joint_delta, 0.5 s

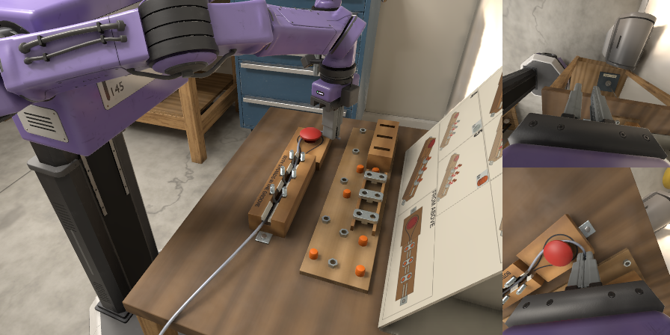R joints 104 -21 64 54 -34 -88 117, 469 177 35, 0 0 -100, 39 92 0, 4. L joints 123 89 61 125 -49 -114 -14, 393 365 88, 0 0 -100, 100 4 0, 20. Torso joints 706. Base. Camera 623 -520 472, -36 71 -60, 91 42 -5

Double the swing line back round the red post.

R583574432636540594809496 L500500500500501499501500 B500500500
